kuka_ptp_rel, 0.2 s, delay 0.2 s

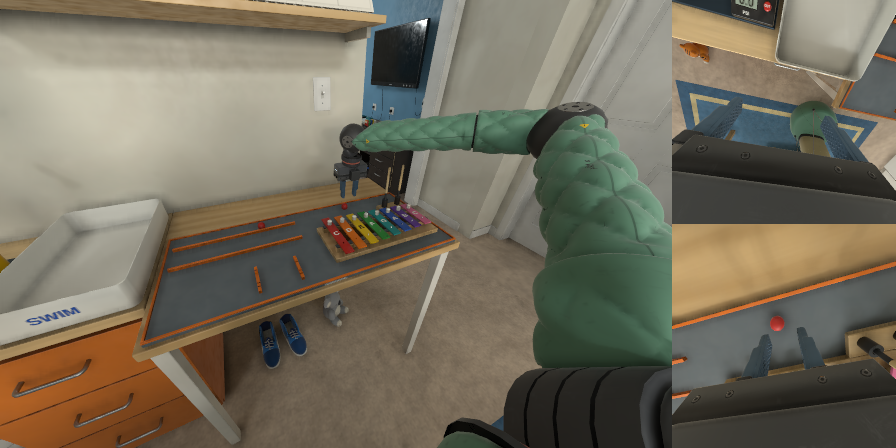R joints 114 54 -118 96 -81 77 -140, 831 -392 840, 10 -1 -100, -3 -100 0, 37. L joints 154 72 -131 113 114 -103 37, 591 485 1070, 0 0 -100, 0 -100 0, 110. Torso joints 447. Base. Head -24 34. Camera 141 -35 1225, 76 -33 -56, -40 -92 0

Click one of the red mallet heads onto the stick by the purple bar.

R: PTP_REL {A1 0.16, A2 -0.01, A3 -0.17, A4 0.04, A5 0.09, A6 -0.07, A7 -0.01}
